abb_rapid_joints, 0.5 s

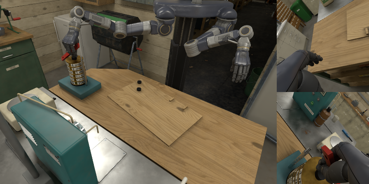R joints 93 87 -43 39 73 -87 -40, 285 -774 1125, 0 -1 -100, 94 -35 0, 0, tips 15 55 118, 23 48 124, 4 44 120, -10 41 57, -21 41 52. L joints -57 74 67 119 -48 -105 -63, 451 141 1069, 0 0 -100, -94 34 0, 96, tips 15 12 123, 21 -106 124, 4 -106 125, -13 -107 122, -28 -104 102. Torso joints 605. Base. Camera 1277 -480 1593, -79 7 -61, 7 100 2
T_ROB_R: MoveAbsJ [93.3,87.0,-42.6,38.5,73.1,-86.5,-40.3], vmax, fine, tool0;
T_ROB_R: g_MoveTo 0.0;
T_ROB_R: Set_thumb [14.7,55.5,117.6];
T_ROB_R: Set_index [22.6,48.5,123.8];
T_ROB_R: Set_middle [4.4,43.7,119.8];
T_ROB_R: Set_ring [-9.7,41.2,57.1];
T_ROB_R: Set_little [-21.4,40.5,51.7];
T_ROB_L: MoveAbsJ [-56.7,73.7,66.8,118.5,-48.1,-104.6,-63.0], vmax, fine, tool0;
T_ROB_L: g_MoveTo 96.0;
T_ROB_L: Set_thumb [15.1,12.0,123.1];
T_ROB_L: Set_index [21.1,-105.7,124.2];
T_ROB_L: Set_middle [4.0,-106.2,125.3];
T_ROB_L: Set_ring [-12.5,-106.9,121.5];
T_ROB_L: Set_little [-28.1,-104.4,102.2];
Set_torso [604.9];
Set_base [0.0,0.0,0.0];

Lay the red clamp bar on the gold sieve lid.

T_ROB_R: MoveAbsJ [94.3,85.4,-42.7,43.0,72.7,-87.0,-37.6], vmax, fine, tool0;
T_ROB_R: Set_thumb [18.9,69.3,109.2];
T_ROB_R: Set_index [19.9,36.9,117.6];
T_ROB_R: Set_middle [4.9,37.6,116.8];
T_ROB_R: Set_ring [-10.6,42.6,55.6];
T_ROB_R: Set_little [-21.4,41.8,50.5];
Set_base [0.0,0.2,0.0];
